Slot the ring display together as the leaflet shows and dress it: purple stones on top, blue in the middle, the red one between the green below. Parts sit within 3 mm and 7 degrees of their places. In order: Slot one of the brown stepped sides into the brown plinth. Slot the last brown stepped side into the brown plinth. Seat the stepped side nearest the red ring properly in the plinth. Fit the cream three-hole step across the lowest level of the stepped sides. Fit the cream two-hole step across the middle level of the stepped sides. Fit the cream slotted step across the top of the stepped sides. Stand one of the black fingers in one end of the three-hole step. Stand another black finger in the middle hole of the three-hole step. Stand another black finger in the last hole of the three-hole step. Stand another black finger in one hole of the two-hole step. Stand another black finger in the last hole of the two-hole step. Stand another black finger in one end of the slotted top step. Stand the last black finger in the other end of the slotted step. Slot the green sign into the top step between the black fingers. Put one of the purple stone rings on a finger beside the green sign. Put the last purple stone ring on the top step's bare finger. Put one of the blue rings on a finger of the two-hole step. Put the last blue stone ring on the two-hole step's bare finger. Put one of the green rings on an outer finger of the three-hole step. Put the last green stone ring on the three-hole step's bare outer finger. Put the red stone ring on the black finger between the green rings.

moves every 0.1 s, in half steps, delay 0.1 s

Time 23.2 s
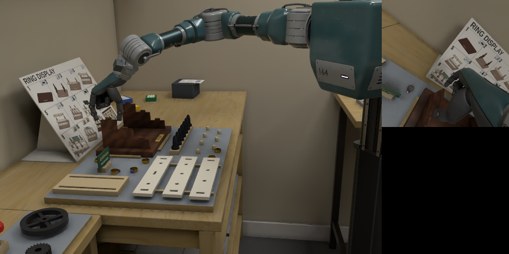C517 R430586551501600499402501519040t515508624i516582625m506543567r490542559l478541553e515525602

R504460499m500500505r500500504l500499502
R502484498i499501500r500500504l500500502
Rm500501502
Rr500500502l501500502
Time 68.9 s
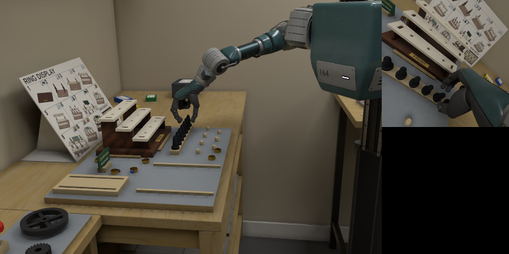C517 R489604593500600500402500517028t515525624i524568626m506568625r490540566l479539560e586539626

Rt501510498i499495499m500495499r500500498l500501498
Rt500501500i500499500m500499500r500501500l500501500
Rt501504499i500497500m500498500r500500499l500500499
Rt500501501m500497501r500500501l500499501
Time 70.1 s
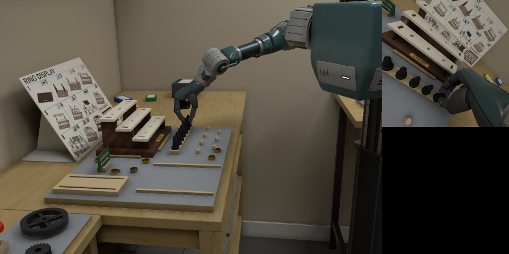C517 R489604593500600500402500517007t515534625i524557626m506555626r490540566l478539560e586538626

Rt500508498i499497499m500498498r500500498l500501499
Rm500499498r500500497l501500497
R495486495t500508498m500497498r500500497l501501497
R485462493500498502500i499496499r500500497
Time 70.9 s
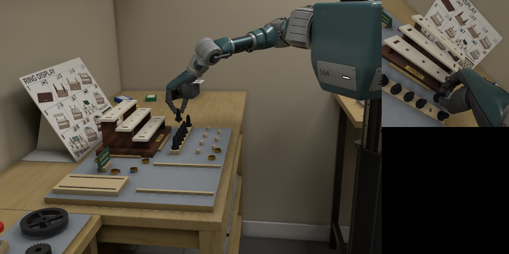C517 R480593591499600500401499517005t515536624i523557625m506555625r490540560l479540555e580537626

R418474472502500502500e414484495
R433490476501500504500
R458500485r500501498l500501498
R483502493
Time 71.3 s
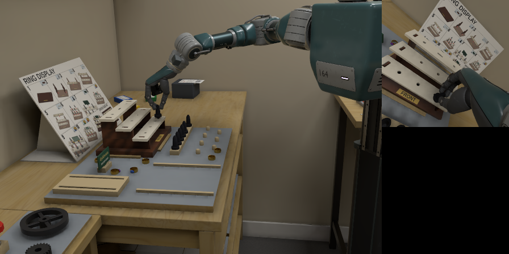C517 R464589586497600501402497517005t515536624i523557625m506555625r490541558l479540553e562534626

hold
hold
hold
hold
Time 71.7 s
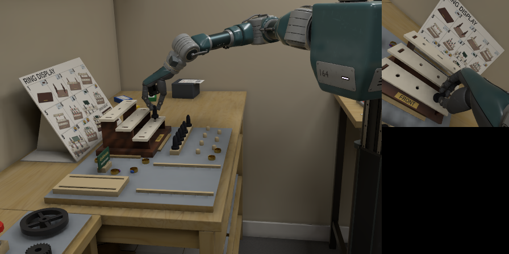C517 R463590586497600502402496517005t515536624i523557625m506555625r490542557l478541552e559533625

hold
R504498499
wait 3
R502500500
R500504502498500502500
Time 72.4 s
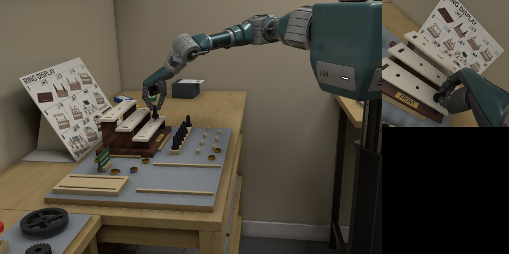C517 R463590586497600501402496517005t515536624i523557625m506555625r490542557l478541552e559533625

R500506502
R500508502498500502500
R502510500
R502510498
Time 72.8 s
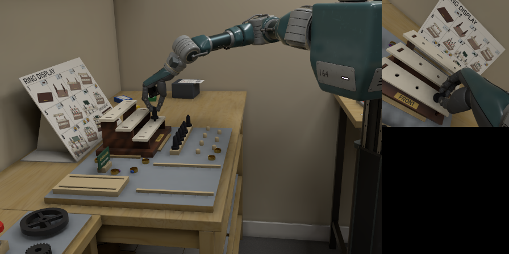C517 R463591586496600500402496517005t515536624i523557625m506555625r490542557l478541552e560533625

R502510498
R502510498
R502508498
hold
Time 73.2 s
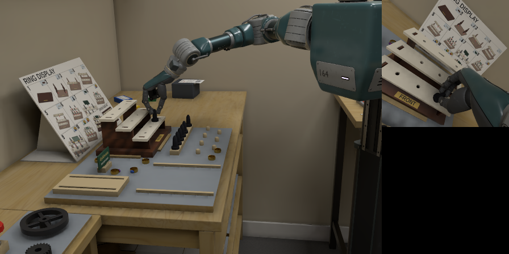C517 R463593586495600500402496517005t515536624i523557625m506555625r490542557l478541552e560533625

Rm500497499r499501500l500501500
Rt501508497i499495498r499501499
Rt501510497i499494498m500496499
Rt501508498i499495499m500497499
Rt500502500i500498500m500499500
Rt500499500i500501500m500501500r500500501
Rt500499500m500502500
Rt500498500i500502500m500502500
R502500498t500497500i500503500m500503500
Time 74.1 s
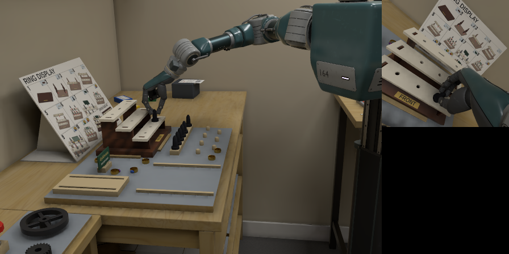C517 R463593586495600500402495517007t515535624i524558626m506556625r490542557l478542552e559533625

Rt500494500i500506500m500508500r500499501l500499501
Rt500494500i500507500m500509500r500498504l501498503
Rr500499504l501498505
Rl500500503
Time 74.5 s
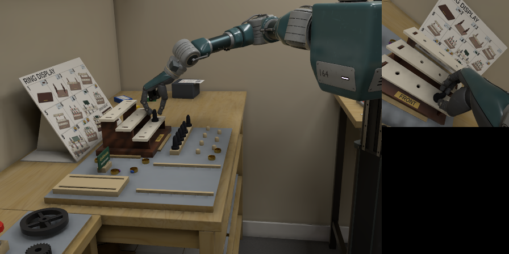C517 R463594586496600500402496517019t515529624i524564626m506564625r490541558l478541553e559533625

Rr500500502l500500503
Rr500500502
R502494498
R502472498r500500502l501500502
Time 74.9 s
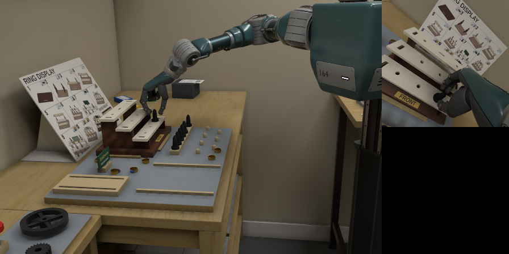C517 R463594586496600500402496517024t515528624i524566626m506566625r490541563l478540557e559533625

R507450497r500500502
R527444496r500500502
R552456495500500498500r500500502l500499501e544518505
R578478493501500496500e564522507
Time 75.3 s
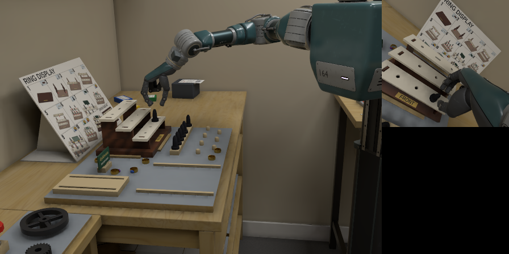C517 R466585586496600500402496517024t515528624i524566626m506567626r490541565l479540559e562533626

R591498489501500496500e572520504
R591526491501500496500e577512503
R579550491499498496500e563512497
R550572494499498496500e543508499
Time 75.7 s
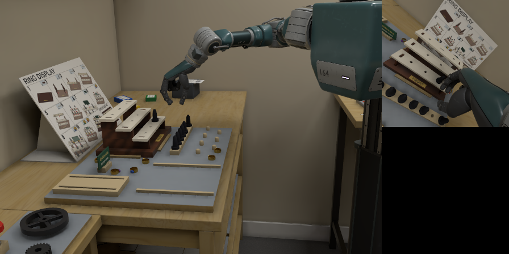C517 R483587584498600500401498517024t515528624i524566626m506567626r490541566l478539560e576537627

R523580496e513506498
R507572497500500498500e496498501
R503554496e492500501
R501530496
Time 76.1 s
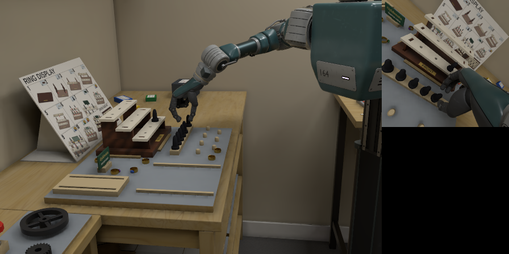C517 R488601584500600500401500516024t515528624i524566626m506567626r490541566l478539560e580538626

R500510498
hold
hold
hold
hold
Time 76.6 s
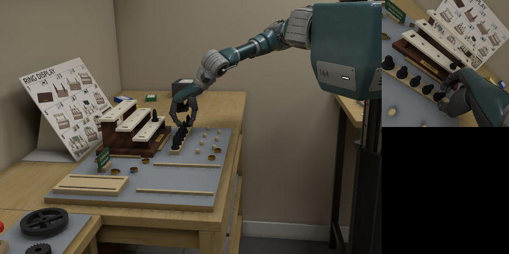C517 R488604584500600500401500516024t515528624i524566626m506567626r490541566l478539560e579538626

hold
R500500498
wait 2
R500498498
hold
Rt500505500i500494500m500494500
hold
Rt500505500i500494500m500494500
Rt500504500i500494500m500494500
Rt500504500i500494500m500494500
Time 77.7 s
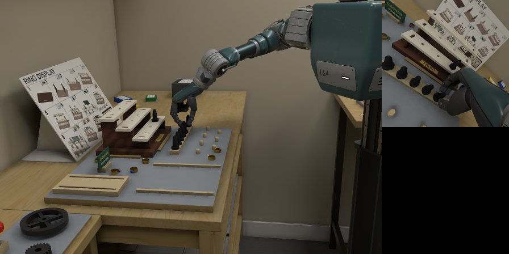C517 R487604584500600500401500516013t515532624i524560626m506561626r490541566l478539560e579538626

Rt500504500i500493500m500494500
Rt500499500m500494500
Rt500504498i499497498m500498498
Rt501510497i498497498m500497497r500500498l501501498
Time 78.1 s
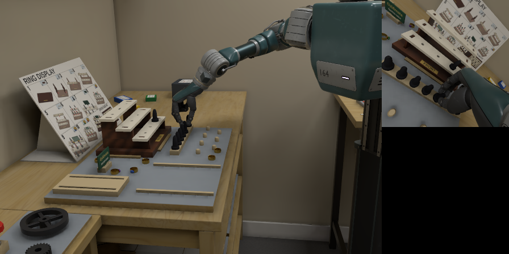C517 R487604584500600500401500516006t515534625i525555627m506555627r490541566l478539560e579538626

Rt502515495i498497498m500497497r500500497
R497484495t501513496i499495498l501500497
R487454492t501511497m499495498r500500497l501500497
R467432480502500502500t501510497i499493497m499494497r500500497e467496501
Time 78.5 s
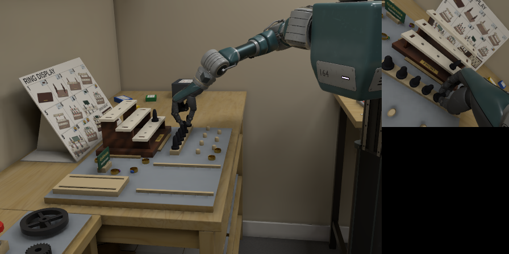C517 R487603584500600500401500516005t515536624i524556626m507556625r490541563l479540558e579538626

R443428468r500500497l500500498e433494499
R418442456501500504500i498494498r500500497l500500498e402486493
R405464449
R411486450502500502500r500501497l500501498
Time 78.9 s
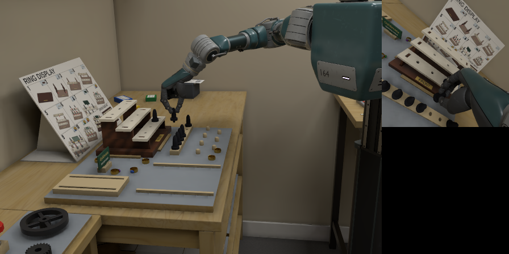C517 R477590578498600500401498516004t515536624i524555625m506555625r490540560l479540554e567536626

R428504459502500502500
R456510472
R482504489r500501498l500501498
R498498498
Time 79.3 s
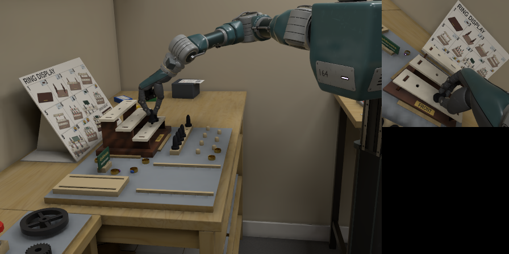C517 R461589571497600501401497516004t515536624i524555626m506555625r490541557l478541552e548530622

hold
R502498498500500502500
hold
hold
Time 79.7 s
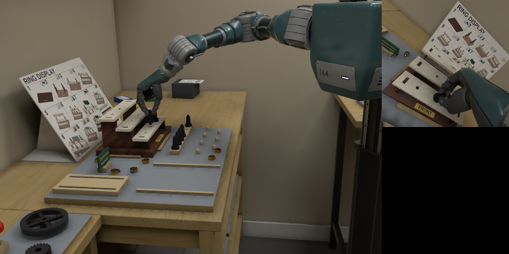C517 R460589571496600501401496517004t515536624i524555626m506555625r490542556l478541551e547530622

R504500499
hold
R502500500
R500502502500500502500
R500506502
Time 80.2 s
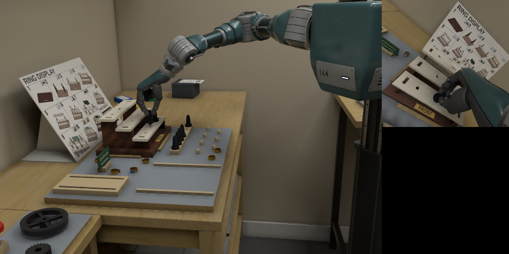C517 R460590571496600501401496517004t515536624i524555626m506555625r490542556l478541551e547530622

R502508500
R504510499
R502510498
R502510498
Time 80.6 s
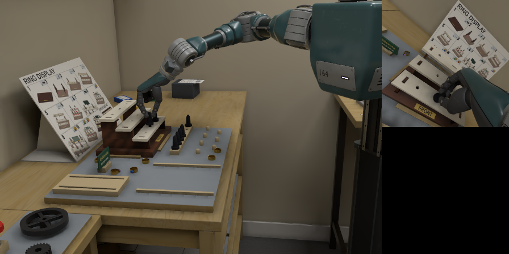C517 R460592571495600501401495517004t515536624i524555626m506555625r490542556l478541551e547530622

R502510498
hold
R502502498
hold
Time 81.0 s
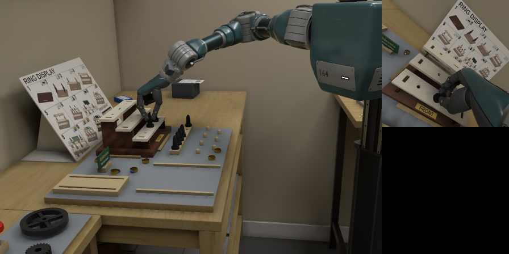C517 R460593571495600501402495517004t515536624i524555626m506555625r490542556l478541551e547530622

hold
Rt500505499i499497499m500498499
Rt500501500i500500501m500500501
Rt500499500i500501500m500501500
Rt500498500i500502500m500502500
Ri500502499m500502499
Rt500497500i500503500m500503500
Rt500492500i500510499m500509500r500500503l500500502
